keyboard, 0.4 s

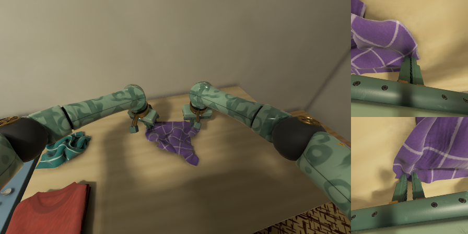R 84 486 496, -3 96 28, -99 0 -11, 11. L -116 486 479, 12 95 28, -92 0 40, 2. Base. Head 0 42. Camera 1281, 0 67 74, 100 0 0

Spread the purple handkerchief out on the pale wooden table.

R> a2 x5 L> x2
